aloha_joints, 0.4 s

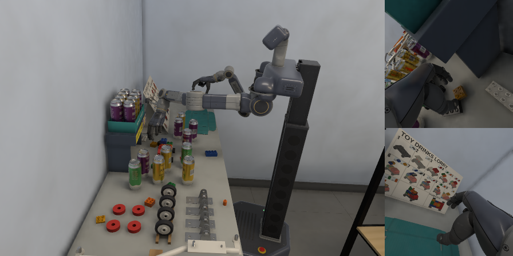R joints 55 39 -42 125 29 -90 13, 494 -270 1036, 37 0 -93, 93 0 37, 73, tips 15 2 124, 24 91 125, 7 91 126, -10 41 66, -22 39 59. L joints 7 86 -103 44 66 -99 124, 624 188 885, 0 0 -100, -6 -100 0, 44, tips 15 -17 124, 23 -76 126, 6 -77 125, -10 -40 66, -21 -39 60. Torso joints 553. Base. Camera 79 1439 1568, 23 -88 -42, -96 -28 6
[0.126, 1.502, -1.793, 0.766, 1.148, -1.728, 2.158, 0.46, 0.015, -0.017, 0.124, 0.023, -0.076, 0.126, 0.006, -0.077, 0.125, -0.010, -0.040, 0.066, -0.021, -0.039, 0.060, 0.956, 0.689, -0.740, 2.186, 0.501, -1.568, 0.235, 0.76, 0.015, 0.002, 0.124, 0.024, 0.091, 0.125, 0.007, 0.091, 0.126, -0.010, 0.041, 0.066, -0.022, 0.039, 0.059, 0.553, 0.000, 0.000, 0.000]

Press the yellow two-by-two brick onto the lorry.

[0.124, 1.489, -1.795, 0.764, 1.138, -1.717, 2.167, 0.46, 0.015, -0.017, 0.124, 0.023, -0.076, 0.126, 0.006, -0.077, 0.126, -0.010, -0.040, 0.066, -0.021, -0.039, 0.059, 0.956, 0.690, -0.740, 2.185, 0.501, -1.567, 0.235, 0.77, 0.015, 0.003, 0.124, 0.024, 0.091, 0.125, 0.007, 0.091, 0.126, -0.010, 0.041, 0.066, -0.021, 0.039, 0.059, 0.553, 0.000, 0.000, 0.000]
